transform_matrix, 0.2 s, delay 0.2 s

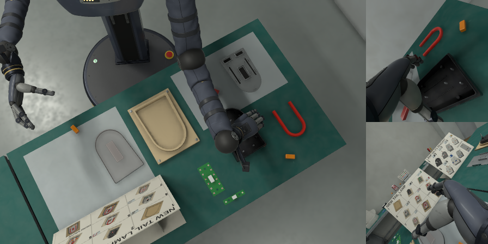R 410 -221 257, 54 83 -14, 84 -54 2, 96, tips 15 -12 123, 21 106 124, 4 106 125, -13 107 122, -28 104 102. L 495 426 62, -20 -8 -98, 43 -90 -1, 96, tips 15 27 114, 21 -121 114, 4 -122 115, -13 -122 112, -29 -119 91. Base. Camera 807 186 1426, -26 2 -97, 9 100 0
right matrix: 0.060 0.841 0.538 0.410 0.127 -0.541 0.831 -0.221 0.990 0.019 -0.139 0.257; gripper: 0.096; thumb: 0.015 -0.012 0.123; index: 0.021 0.106 0.124; middle: 0.004 0.106 0.125; ring: -0.013 0.107 0.122; little: -0.028 0.104 0.102
left matrix: 0.883 0.426 -0.196 0.495 0.418 -0.905 -0.079 0.426 -0.211 -0.012 -0.977 0.062; gripper: 0.096; thumb: 0.015 0.027 0.114; index: 0.021 -0.121 0.114; middle: 0.004 -0.122 0.115; ring: -0.013 -0.122 0.112; little: -0.029 -0.119 0.091
base: 0.000 0.000 0.000

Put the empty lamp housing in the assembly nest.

right matrix: 0.060 0.841 0.538 0.410 0.127 -0.541 0.831 -0.221 0.990 0.019 -0.140 0.257
left matrix: 0.885 0.425 -0.188 0.496 0.418 -0.905 -0.080 0.427 -0.204 -0.008 -0.979 0.037; thumb: 0.015 0.028 0.114; ring: -0.013 -0.122 0.111; little: -0.028 -0.119 0.091
